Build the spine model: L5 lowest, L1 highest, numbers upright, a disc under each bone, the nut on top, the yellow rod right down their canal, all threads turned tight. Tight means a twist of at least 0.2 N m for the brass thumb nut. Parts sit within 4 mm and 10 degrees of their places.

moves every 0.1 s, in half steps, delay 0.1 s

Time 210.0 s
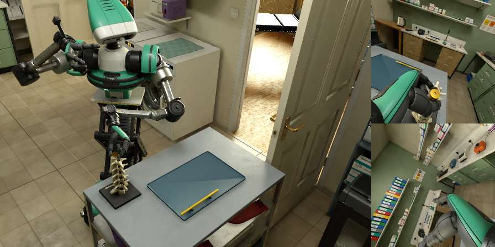C535 R410631535594491468471525408096t515488623i521606624m504606625r487607622l472604602e313683598 L426744530477560424404500529014t516475624i515435626m506457575r490459566l479461559e489731604

Lt501482496i502515495l500500497e503494495
Lt500484496i502515495m500500497r500500497
Lm500500497r500500497l501500498
Lt500483495i503517494m500500497r500500497l501499498
Lt501480494i504520493m500500497r500500497l501499498
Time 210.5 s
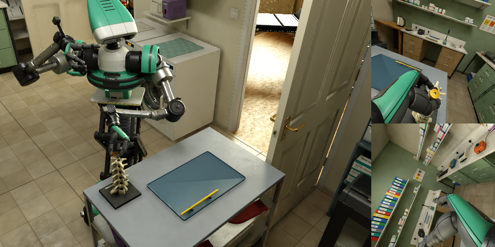C535 R410631535594491468471525408096t515488623i521606624m504606625r487607622l472604602e313683598 L426744530477560424404499529010t516471624i515437625m507456570r490460562l479461555e490730603

Lt500485495i502515495m500500497r500500497l500500498
Lt500483495i502516494m500500497l500500498
Lt500480494i502520493m500500497r500499497l500500498
Lt501476492i504523491m500500497l500499498
Lt500484495i502515495m500500497
Lt499485496i500514495m499503503r499499499
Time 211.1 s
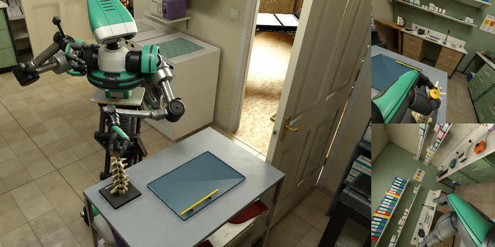C535 R410631535594491468471525408096t515488623i521606624m504606625r487607622l472604602e313684598 L426744530477560424404499529009t517471624i519438625m507456564r490459557l479459552e490730603

Lt500485496m499500507
Lm499500507
Lm500500506
Lm500501505
Lm500502504
